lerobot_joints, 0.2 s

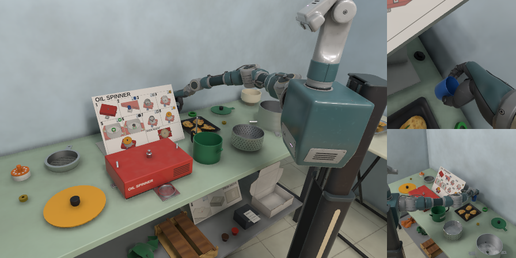R joints 58 79 -79 52 106 -21 -15, 524 -712 869, 16 -14 -98, 92 -35 20, 50, tips 15 12 124, 23 76 125, 6 78 125, -10 40 59, -21 40 54. Torso joints 696. Base. Camera 412 728 1488, -1 -89 -46, -100 -2 6
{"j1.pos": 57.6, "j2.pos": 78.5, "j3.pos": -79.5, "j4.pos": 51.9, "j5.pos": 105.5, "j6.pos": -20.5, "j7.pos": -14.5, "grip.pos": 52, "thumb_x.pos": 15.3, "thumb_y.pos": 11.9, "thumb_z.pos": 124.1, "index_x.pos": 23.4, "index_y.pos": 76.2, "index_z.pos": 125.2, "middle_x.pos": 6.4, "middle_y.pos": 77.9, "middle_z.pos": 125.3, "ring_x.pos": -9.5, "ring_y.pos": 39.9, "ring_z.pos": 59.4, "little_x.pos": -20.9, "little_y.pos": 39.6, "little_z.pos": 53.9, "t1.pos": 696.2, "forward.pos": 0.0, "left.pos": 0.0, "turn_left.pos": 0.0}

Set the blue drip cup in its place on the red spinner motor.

{"j1.pos": 61.8, "j2.pos": 81.9, "j3.pos": -75.9, "j4.pos": 55.1, "j5.pos": 103.6, "j6.pos": -27.9, "j7.pos": -17.2, "grip.pos": 37, "thumb_x.pos": 15.5, "thumb_y.pos": 25.8, "thumb_z.pos": 122.5, "index_x.pos": 22.7, "index_y.pos": 70.1, "index_z.pos": 124.5, "middle_x.pos": 6.4, "middle_y.pos": 69.8, "middle_z.pos": 123.2, "ring_x.pos": -9.6, "ring_y.pos": 40.0, "ring_z.pos": 58.0, "little_x.pos": -20.6, "little_y.pos": 39.8, "little_z.pos": 53.0, "t1.pos": 696.2, "forward.pos": -0.1, "left.pos": 0.0, "turn_left.pos": 0.0}
